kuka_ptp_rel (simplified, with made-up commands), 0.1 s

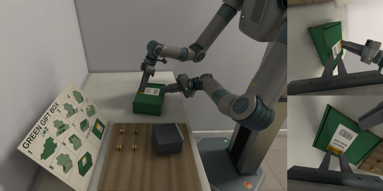R joints 26 1 -29 90 7 -96 22, 639 -59 95, 28 4 -96, -14 99 0, 30. L joints 35 32 -93 114 -28 -53 0, 505 -17 109, 72 -51 -47, 49 -11 87, 14. Torso joints 927. Base. Camera 635 897 689, 0 -83 -56, -100 1 -1

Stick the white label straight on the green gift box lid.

R: PTP_REL {A1 -0.01, A2 0.00, A3 0.00, A4 -0.12, A5 0.00, A6 0.11, A7 -0.01}
R: GRIP(30.2)
L: PTP_REL {A1 -1.18, A2 -0.45, A3 -0.12, A4 -2.71, A5 -2.35, A6 1.62, A7 1.93}
